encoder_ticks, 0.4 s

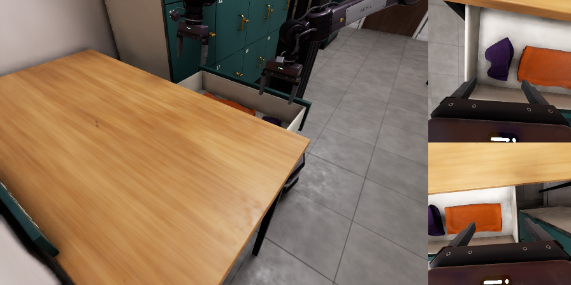R joints -18 3 -5 108 -11 -79 8, 390 -185 872, 17 3 -98, 15 -99 0, 110. L joints -25 20 -23 106 -11 -71 53, 283 154 806, 9 1 -100, 20 -98 0, 100. Torso joints 889. Base. Camera 941 499 1227, -52 -52 -68, -71 70 2
1846,2083,1994,3274,1919,1144,2143,110,1765,2280,1781,3257,1922,1244,2647,100,889,0,0,2048

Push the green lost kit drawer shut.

1846,2083,1993,3274,1919,1144,2144,110,1750,2291,1779,3287,1925,1235,2647,100,889,0,0,2048
